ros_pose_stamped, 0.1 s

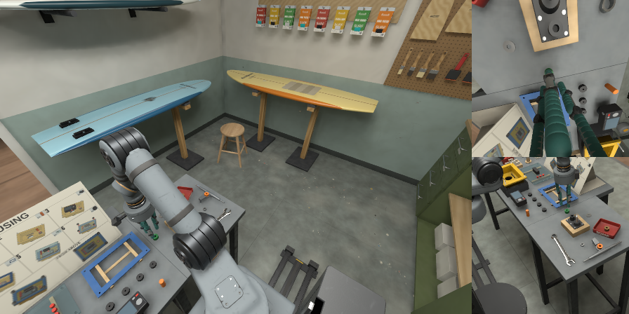R 559 -57 65, 0 0 -100, -87 -50 0, 34. Base. Camera -9 99 853, 46 -63 -63, -81 -59 0
pose: {position: {x: 0.5585, y: -0.0569, z: 0.0654}, orientation: {x: 0.865, y: -0.502, z: -0.002, w: 0.001}}
gripper: {position: 0.0336}
base: {forward: 0.0000, left: 0.0000, turn_left: 0.000}

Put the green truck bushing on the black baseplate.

pose: {position: {x: 0.5586, y: -0.0570, z: 0.0516}, orientation: {x: 0.865, y: -0.502, z: 0.001, w: -0.001}}
